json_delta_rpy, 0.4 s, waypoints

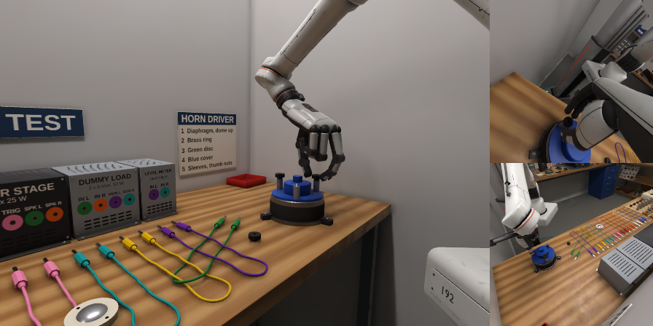R 260 -451 916, -1 -1 -100, -73 68 0, 32, tips 21 39 176, 33 93 178, 9 93 178, -14 57 94, -31 56 85. Base. Camera 422 260 1038, 4 -99 -14, -100 -4 0

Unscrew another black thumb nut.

{"arm": {"position": {"x": 0.0, "y": -0.1, "z": -1.4}, "rotation": {"roll": 0.5, "pitch": -0.5, "yaw": -52.8}, "grip": 0.23, "thumb": {"thumb_x": 0.1, "thumb_y": 0.1, "thumb_z": 0.0}, "index": {"index_x": -0.1, "index_y": -0.7, "index_z": 0.2}, "middle": {"middle_x": 0.0, "middle_y": -0.4, "middle_z": -0.1}, "little": {"little_x": 0.3, "little_y": 0.0, "little_z": 0.2}}, "base": {"forward": 0.0, "left": 0.1, "turn_left": 0.0}}
